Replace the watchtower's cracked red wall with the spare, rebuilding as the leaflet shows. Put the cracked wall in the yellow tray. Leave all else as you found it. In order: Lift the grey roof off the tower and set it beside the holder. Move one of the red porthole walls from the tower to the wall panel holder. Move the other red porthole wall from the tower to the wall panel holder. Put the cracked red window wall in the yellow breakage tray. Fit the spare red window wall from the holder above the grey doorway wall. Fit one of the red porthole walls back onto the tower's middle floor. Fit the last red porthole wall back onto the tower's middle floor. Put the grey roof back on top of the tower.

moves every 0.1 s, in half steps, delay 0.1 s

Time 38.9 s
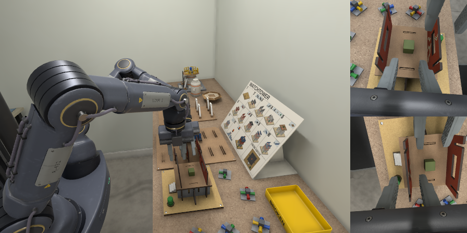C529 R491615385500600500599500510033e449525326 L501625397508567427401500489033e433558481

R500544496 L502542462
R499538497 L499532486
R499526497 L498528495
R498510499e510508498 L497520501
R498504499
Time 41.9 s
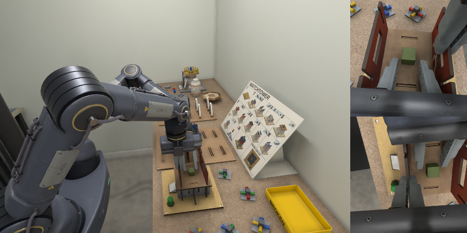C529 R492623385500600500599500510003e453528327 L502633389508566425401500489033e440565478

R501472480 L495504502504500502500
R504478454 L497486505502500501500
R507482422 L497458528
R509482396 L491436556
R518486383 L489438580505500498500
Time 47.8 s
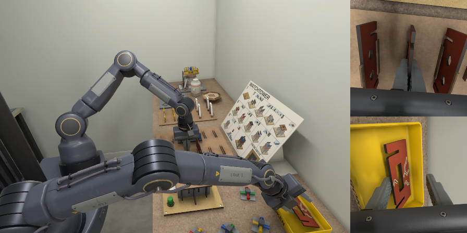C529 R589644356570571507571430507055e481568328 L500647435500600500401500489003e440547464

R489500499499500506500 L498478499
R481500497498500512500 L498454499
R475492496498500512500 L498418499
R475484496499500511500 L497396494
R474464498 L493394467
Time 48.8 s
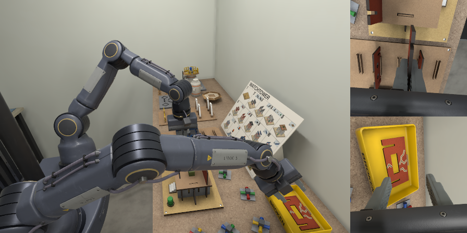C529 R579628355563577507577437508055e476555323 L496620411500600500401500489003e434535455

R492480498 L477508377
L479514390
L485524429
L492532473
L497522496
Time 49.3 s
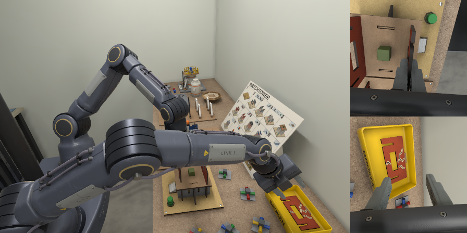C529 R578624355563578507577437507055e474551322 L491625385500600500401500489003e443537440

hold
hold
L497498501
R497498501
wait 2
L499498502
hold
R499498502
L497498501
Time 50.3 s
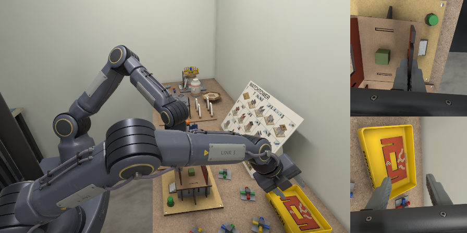C529 R578624355563578507577437507055e474551322 L491627385500600500401500489003e444538440

hold
L497502501500502500500
L498510499
L498516499
L498518499
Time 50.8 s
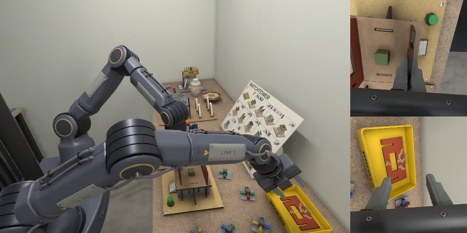C529 R578624355563578507577437507055e474551322 L491628385500600500401500490003e444538440

L497516501
L497516501
R497498501 L497520501
L497516501500500500500
hold
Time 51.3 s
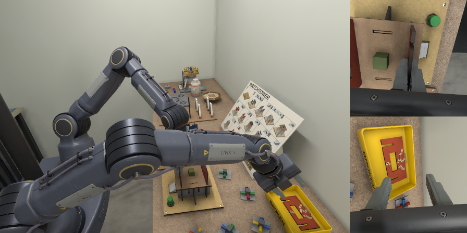C529 R578624355563578507577437507055e474551322 L492630385500600500401500490003e445539439

hold
L497508501
L497502501500500500530
L497500501
hold
hold
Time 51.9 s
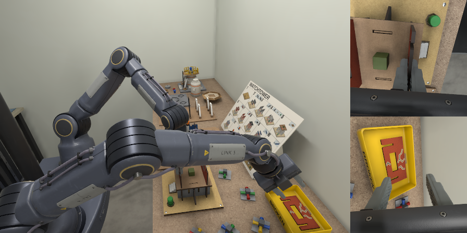C529 R578624355563578507577437507055e474551322 L492631385500600500401500490009e445539439

hold
hold
hold
hold
R477500501509496505478 L497478501
R452500502519492512500 L498456504
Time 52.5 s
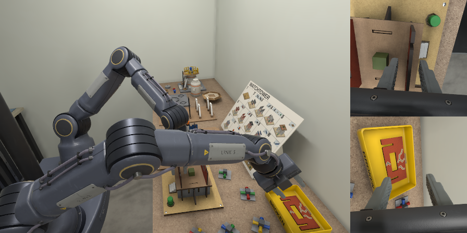C529 R578624356562578507577437507055e474551322 L491630385500600500401500490033e445539439

R417498499534486520500 L504428514
R388498502547482527500 L515418535
R368496503556478532500e461512351 L530446572
R359494505559476533500e457536349 L544486605
R358490504561476534500e453552358 L551508622
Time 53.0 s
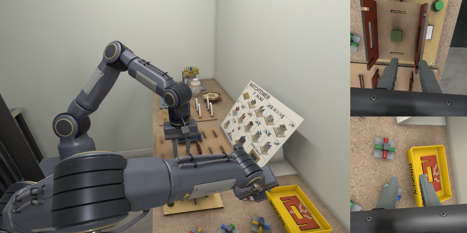C529 R551624356541579546589455499033e466547296 L496615396501600500401501490033e439534444

R358486504561476534500e453568371 L551512622
R357486502561476534500e452582385 L549514621500502500500
R356484499563476535500e451596395 L550520619
R363482503562476533500e455606413 L544540602
R371484509560476532500 L534558581
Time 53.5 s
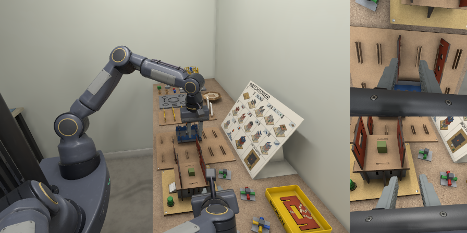C529 R514621356506549587599485501033e452564263 L511619428500600500400500490033e439541456

R393492532548480525500 L518560548
R425500553528488515500 L505544516
R454506557513494509500 L499526502
R481508544
R493504526
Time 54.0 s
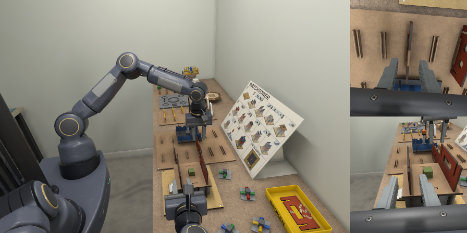C529 R493621366490521597599499511033e448583254 L514631437500600500400500490033e443548460

hold
hold
hold
hold
L497514501500498500500
R499500502 L497534501
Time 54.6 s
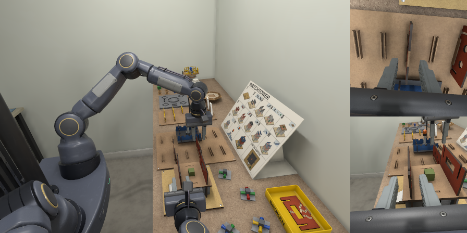C529 R493621368489521597599499511033e450584255 L514632436500600500400500490033e443548460

R498502508 L497556501e519532508
R497502514 L497568501
R497502519 L497560501500500500500
R498502517500502500500 L497540501
R497502510 L497520501
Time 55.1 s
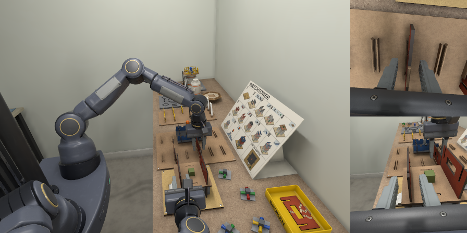C529 R493622371490521597599499511033e452585256 L514646437500600500401500490033e447554461

hold
hold
R498498499500500500467 L499498502500500500467
hold
L498498499
hold
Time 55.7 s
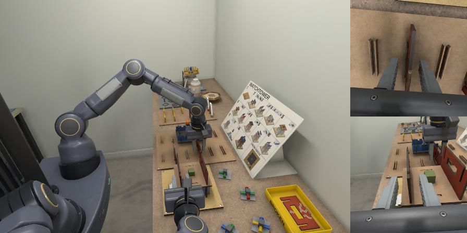C529 R493622372490521597599499510033e452585257 L514648437500600500401500490033e448556461

hold
L497498501
hold
hold
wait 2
L497480501
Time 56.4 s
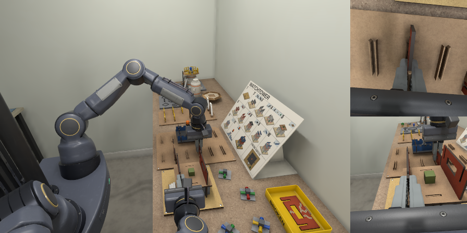C529 R493622372490521597599499510003e452585257 L514648436500600500401500490004e448555461

L497456501
L498422499
L498396499
L497380494
L493378487500496500500
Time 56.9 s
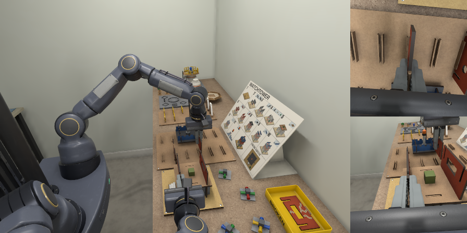C529 R493622372490521597599499510003e452585257 L514633436500600500401500490004e444549460

L489402474500474500500
L485434465500450500500
L481462454500434500500
L481482447500428500500e498482474
L478492443500428500500
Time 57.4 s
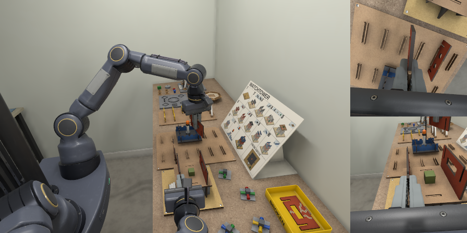C529 R493622372490521597599499510003e452585257 L511611428500600500409500458004e438538454

L475496440499426502500
L475496440499428502500
L476496438500426500500
L477496440500426500500
L478496443500426500500
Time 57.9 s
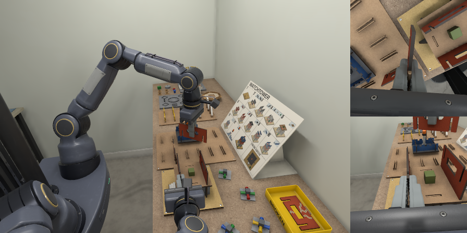C529 R493622372490521597599499510003e452585257 L506610412499600500456500410004e437533445

L480500449500430500500
L484504458500440500500
L488514471500464500500
L492524477498486499500
L495518488
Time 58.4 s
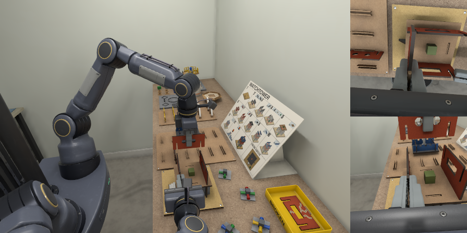C529 R493622372490520597599499510003e452585257 L502611399499600500510500400004e437530437

hold
hold
L499508502501498498500
L500520500
L498532499
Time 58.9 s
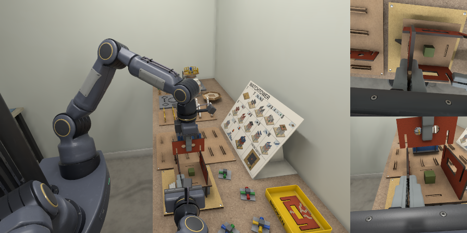C529 R493622372490521597599499510003e452585257 L501615398500600500512500401004e437530436

L497538501
L497546501e519518503
L497556501e520522504
L496556503
L496552503
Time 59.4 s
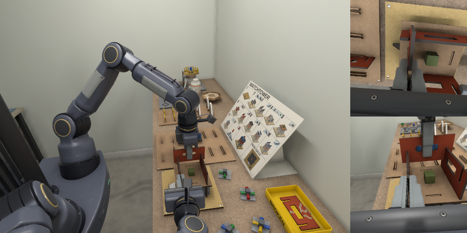C529 R493622372490520597600500510003e452585257 L502624397501600500511500401004e441534436

L496548500
L496538500
L496524500
hold
hold
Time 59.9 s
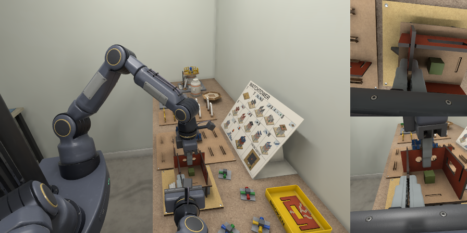C529 R493622372491520597600500510003e452585257 L502631397501600500511500401004e443536436

L497510501
L497502501501500503529
L496500500
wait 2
R499500502499500497500
L498498504
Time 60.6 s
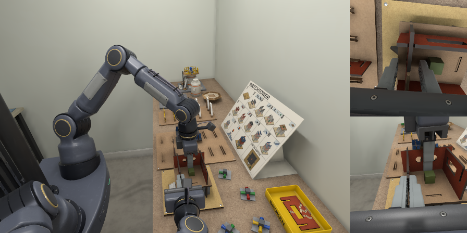C529 R493622372490520597599499510003e452585257 L501631397500600501511501401033e443536435

hold
hold
hold
L497482501
L497460501
L498430504
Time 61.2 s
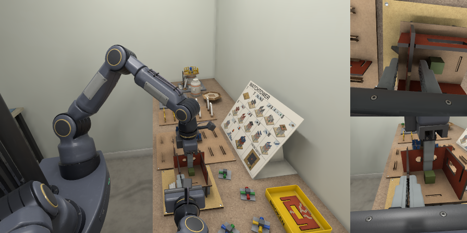C529 R493622372490520597599499510003e452586257 L501630397500600501511501401033e443536435

L495414509498504499500
L488432523498522499500
L480462537500544500500
L478490547502560501500
L476500550500568500500
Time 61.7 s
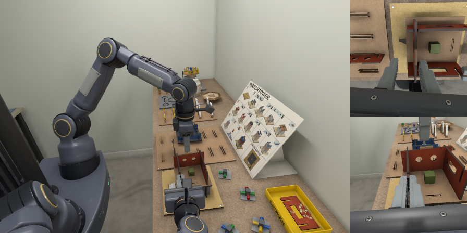C529 R493622372490520597599499510003e452586257 L499613402500600500495500400033e435530440

L475508552500568500500
L476510555500568500500
L473512556500570500500
L473512556500570500500e478504547
L475512552500570500500
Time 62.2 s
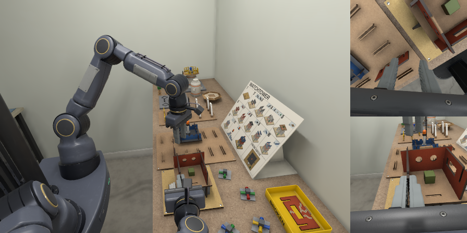C529 R493622372490520597599499510003e452586257 L493615416500600500436500423033e429529451

L476514550500570500500
L479516545500570500500
L481522540500566500500
L480540537500550500500
L481554535500530500500
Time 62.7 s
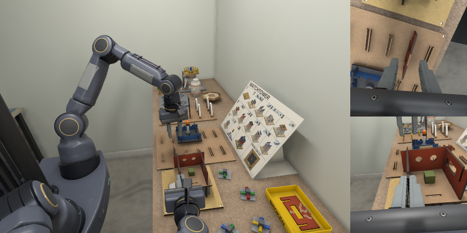C529 R493622372490520597599499510003e452586257 L488620428500600499403500476033e423530461

L488552523
L495538509500502500500
L497522501
hold
hold
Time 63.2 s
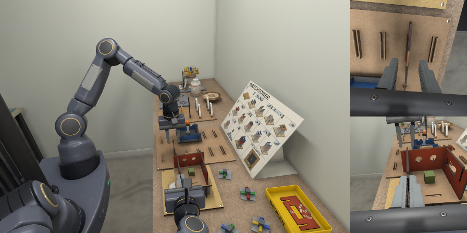C529 R493622372490520597599499510003e452586257 L485631433500600499401500489033e425534465

hold
L499514502
L501534503503500499500
L499556502
L498566499
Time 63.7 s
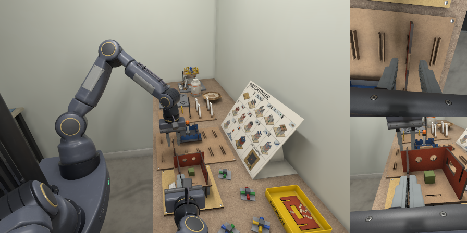C529 R493622372490520597599499510003e452586257 L486637434500600501401500489033e427535465

L497558501
L499538502
L499518502
hold
L498500499
